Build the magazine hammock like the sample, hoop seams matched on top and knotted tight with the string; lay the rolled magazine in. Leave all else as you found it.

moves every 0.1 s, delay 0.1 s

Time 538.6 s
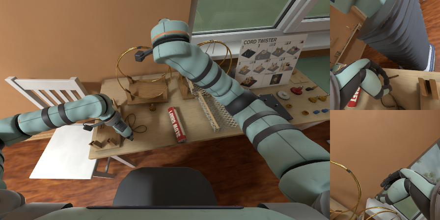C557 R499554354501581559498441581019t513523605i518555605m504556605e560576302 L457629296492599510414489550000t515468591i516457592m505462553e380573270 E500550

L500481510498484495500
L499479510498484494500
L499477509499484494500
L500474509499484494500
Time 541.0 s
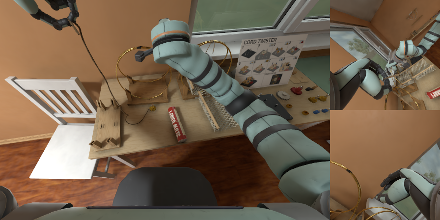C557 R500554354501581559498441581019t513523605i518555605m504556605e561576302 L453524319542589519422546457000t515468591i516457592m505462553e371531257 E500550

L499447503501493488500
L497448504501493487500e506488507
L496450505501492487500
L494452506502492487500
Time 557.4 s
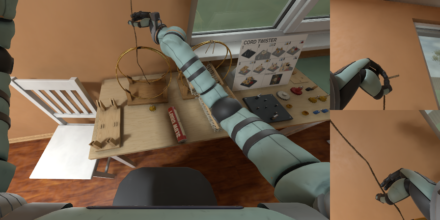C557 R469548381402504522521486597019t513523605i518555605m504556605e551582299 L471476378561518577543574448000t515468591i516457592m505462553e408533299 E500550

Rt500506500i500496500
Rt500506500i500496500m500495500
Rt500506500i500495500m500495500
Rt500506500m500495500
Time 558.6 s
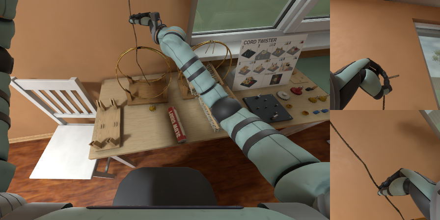C557 R469548381402504522521486597000t513535606i519544606m504541607e551582299 L471476378561518577543574449000t515468591i516457592m505462553e408533300 E500550

Rt501514496i498491497m500496497
hold
hold
hold
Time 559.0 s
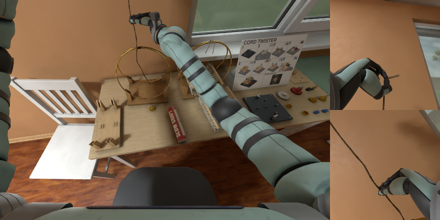C557 R469548381402504522521486597000t512536606i518544606m503540605e551582299 L471476378561518577543574449000t515468591i516457592m505462553e408533300 E500550

hold
hold
hold
hold
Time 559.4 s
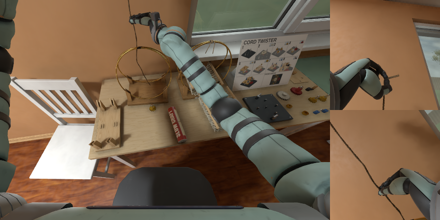C557 R469548381402504522521486597000t512536606i517544606m503540605e551582299 L471476378561518577543574449000t515468591i516457592m505462553e408533300 E500550

hold
hold
hold
hold
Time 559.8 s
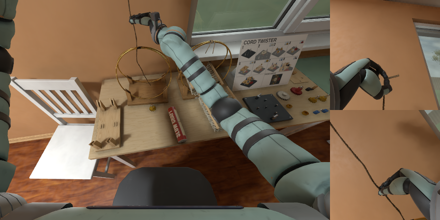C557 R469548381402504522521486597000t512536606i517544606m503540605e551582299 L471476378561518577543574449000t515468591i516457592m505462553e408533300 E500550

hold
hold
hold
hold
L502498498501500500500e512514508
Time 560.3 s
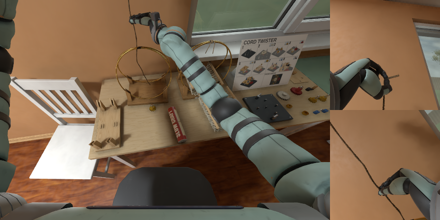C557 R469548381402504522521486597000t512536606i517544606m503540605e551582299 L471476378561518577543574449000t515468591i516457592m505462553e408533300 E500550

Le523527514
L502499499e531531515
Le536530514
Le540527511
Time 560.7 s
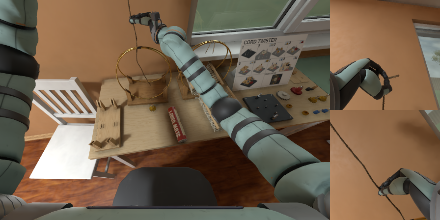C557 R469548381402504522521486597000t512536606i517544606m503540605e551582299 L471475378561518577543575449000t515468591i516457592m505462553e416542304 E500550

Le543523509
L501497498e546518506
Le547515503
Le533508500
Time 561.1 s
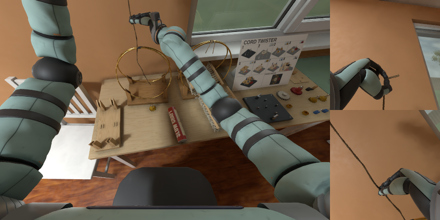C557 R469547381402504522521486597000t512536606i517544606m503540605e551582299 L471475378561518577543574449000t515468591i516457592m505462553e434552308 E500550

L501498498
hold
hold
hold
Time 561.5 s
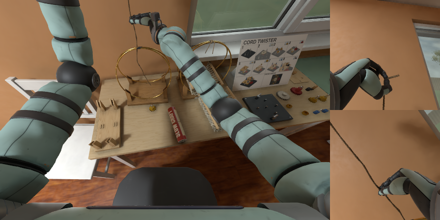C557 R469548381402504522521486597000t512536606i517544606m503540605e550582298 L471476378561518577543575449000t515468591i516457592m505462553e442554308 E500550

hold
hold
hold
R501499496503498497500 L496509491500502502500
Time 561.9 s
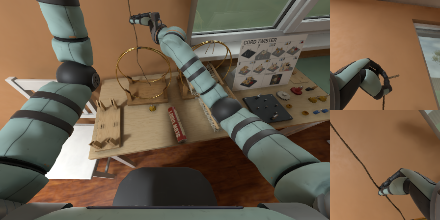C557 R469548381402504522521486597000t512536606i517544606m503540605e551582298 L471476378561518577543575449000t515468591i516457592m505462553e442554308 E500550

R501500493506496493500 L491520484501504504500
R501500490508495491500 L486529479501505506500
R501500489510494489500 L483535475501506507500
R501500488511493488500 L482539473502507508500
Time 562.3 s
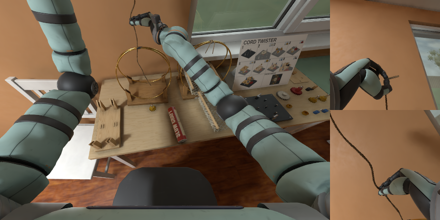C557 R469548378402511518515477596000t512536606i517544606m503540605e556580300 L467484372563520575537577448000t515468591i516457592m505462553e437563306 E500550

R501500488511493488500 L482540472502508508500
R500501487511493488500 L482539472501508508500
R500501487511493488500 L482539472501508509500
R501501487511493487500 L483540473501508509500
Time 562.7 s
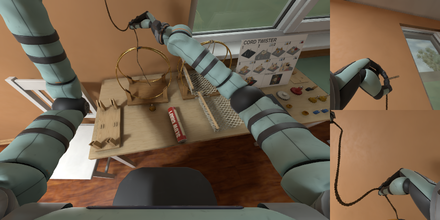C557 R469550374404526511500460592000t512536606i517544606m503540605e565572303 L459502361568526569522582447000t515468591i516457592m505462553e423579298 E500550

R501501487511493487500 L483539474501508508500
R501501487511493488500 L485536480500506506500e479527471
R500500487511493488500 L489534486498504504500
R500501486511492487500 L492532493497503503500
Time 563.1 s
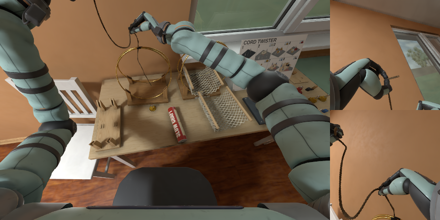C557 R470552369410543508482446582000t512536606i517544606m503540605e573559305 L452519351571533562508584447000t515468591i516457592m505462553e411592286 E500550

R499502486510492487500 L493530497496502502500
R500503487510491489500e494431497 L493530499495501501500
R501504489510490490500e483431494 L494530501495500500500
R502505491509489489500t501514496e479446492 L494530501495500500500
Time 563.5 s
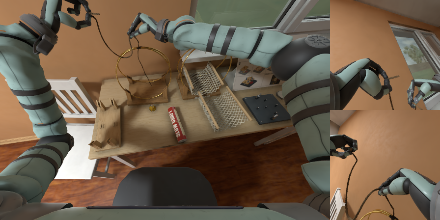C557 R469553364418557505462439569000t512536606i517544606m503540605e574536305 L448534349572538559504581442000t515468591i516457592m505462553e407600276 E500550

R501506491508488489500e477463493 L494530501495500501500
R501508491508488489500 L495529502495500501500
R501508492508488489500 L495529502495500500500e504512486
R500507492508487489500 L495529502495500500500e505511486
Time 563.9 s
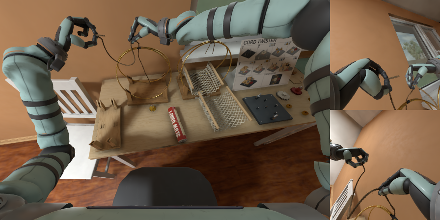C557 R470556361427568501442438553000t512536605i517544606m503540605e566519303 L446548350571542556504577436000t515468591i516457592m505462553e407606268 E500550

R500506492508487490500 L495529501495500501500e503510486
R500506492508488490500 L495530501495500501500
R500507491508488490500 L494529501495500501500
R500506492508488490500 L495525501495500500500
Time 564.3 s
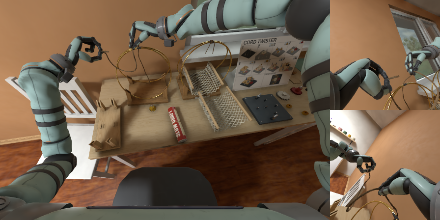C557 R470560358437578497426442535000t512536606i517544606m503540605e559514302 L443560351571546553504573432000t515468591i516457592m505462553e409611262 E500550

R500506492508488490500 L497521501496500500500
R500506492508488491500 L499512500
R501505492508489492500
R501504493507491493500
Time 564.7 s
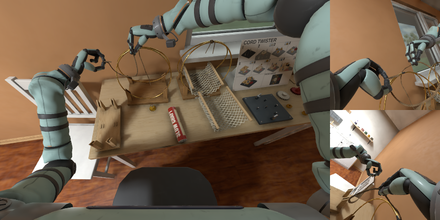C557 R470564355452588497413453511000t512536606i517544606m503540605e552513301 L441571352571549550504568427000t515468591i516457592m505462553e409613257 E500550

R501502495504494495500
R501500497502497497500 L501498499
R501499498
hold
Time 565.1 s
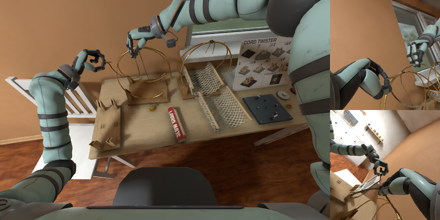C557 R470566354460591499409460499000t512536606i517544606m503540605e549513300 L441572352571550550504568427000t515468591i516457592m505462553e409613257 E500550

hold
hold
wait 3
L506509505499500500500
L511521511498501500500e514505504
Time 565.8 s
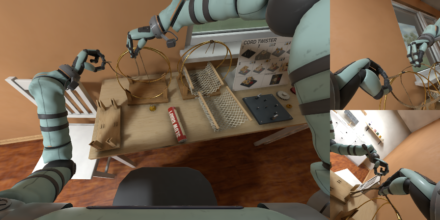C557 R470566354460592499408460499000t512536606i517544606m503540605e549513300 L441572352571550550504568427000t515468591i516457592m505462553e409613257 E500550

L514526514498502501500e516505506
L515528516498503501500e515503506
L515529516497503500500e514502507
L515529515497502500500e514502507
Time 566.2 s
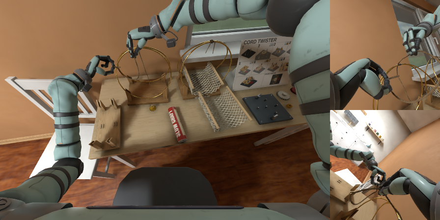C557 R470566354460592499409460499000t512536606i517544606m503540605e549512300 L446583358573551546501566425000t515468591i516457592m505462553e415615259 E500550

L518525514499502501500e516501509
L522519514
L527512511500500501500
L530507508501500502500
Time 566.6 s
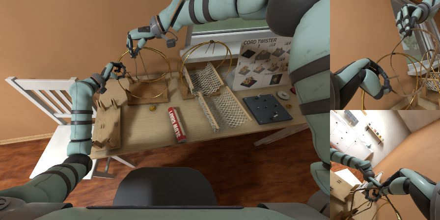C557 R470566354460592499408460499000t512536606i517544606m503540605e549512300 L453594364574552542499564423000t515468591i516457592m505462553e422616262 E500550

L530503507502500502500e509498508
L530502508502500502500e505497509
L528502508504501502500e504496511
L526501509506503503500e502494512
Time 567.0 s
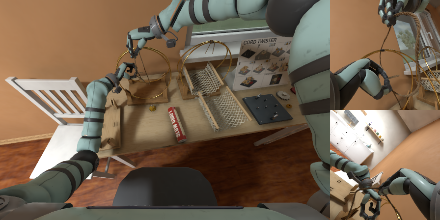C557 R470566354460591499409460499000t512536606i517544606m503540605e549512300 L465598369573553543497566425000t515468591i516457592m505462553e426615265 E500550

L522500510508504505500e502491515
L518501512510506506500
L517501514513507507500
L518501515514507508500e510487522
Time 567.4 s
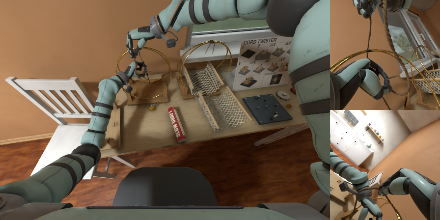C557 R470566354460591499409460499000t512536606i517544606m503540605e549512300 L477599374572553545487574434000t515468591i516457592m505462553e428612271 E500550

L518501515514508509500e510485523
L517501515514508509500e515483524
L517500515514507508500
L517500513513507508500
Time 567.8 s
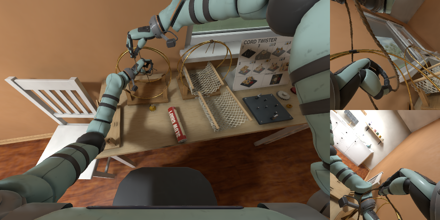C557 R470566353460592499409460499000t512536606i517544606m503540605e549512300 L484600382571552548471583453000t515468591i516457592m505462553e433606280 E500550

L514500510511506507500
L511500507508504505500
L506499503504502502500
hold
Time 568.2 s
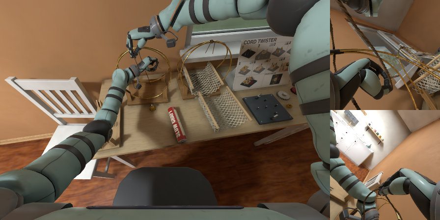C557 R470566353460591499409460499000t512536606i517544606m503540605e549512300 L490601387571550550460586470000t515468591i516457592m505462553e440599288 E500550

hold
hold
hold
hold
R505507498500498496500
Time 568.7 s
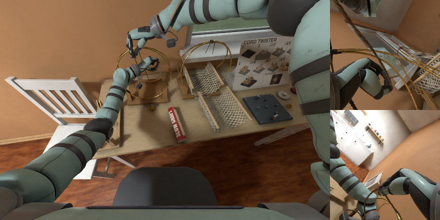C557 R470566353460591499409460499000t512536606i517544606m503540605e549512300 L491601387571550550459587471000t515468591i516457592m505462553e440598289 E500550

R509515497501497492500e498507502
R510518497501496491500e500511504
R510519499501496491500e499514505
R509519501501497492500e494514505
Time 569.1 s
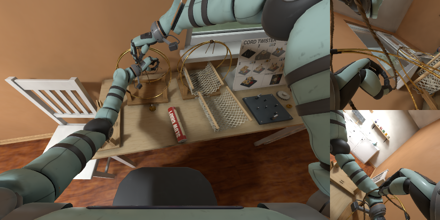C557 R473572353468595498405468495000t512536606i517544606m503540605e549514301 L491601387571550550459587471000t515468591i516457592m505462553e440598289 E500550

R507519503501498493500e493516505
R506517505501498494500e493521507
R505517506500498495500e491521505 Le500497502
R504515507501498496500 L500498499
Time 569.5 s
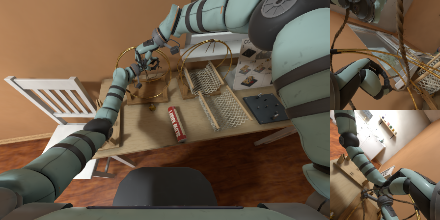C558 R477581355480598498403480490000t512536606i517544606m503540605e547519303 L491601387571550550459587471000t515468591i516457592m505462553e440598288 E500550

R503513507501499497500
R503514506501499497500e491525505
R503512506501499497500
R503507504
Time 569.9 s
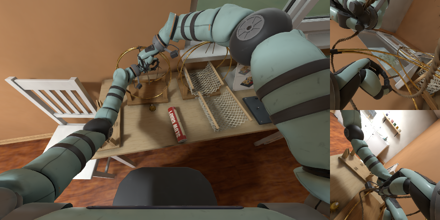C557 R478588359484599498402484488000t512536606i517544606m503540605e543528305 L491601387571550550459587471000t515468591i516457592m505462553e440598289 E500550

hold
hold
hold
hold
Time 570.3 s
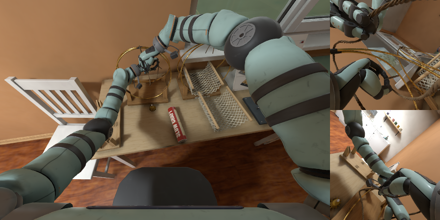C557 R479590360486599498402486487000t512536606i517544606m503540605e542531305 L491601387571550550459587471000t515468591i516457592m505462553e440598289 E500550

hold
hold
hold
hold
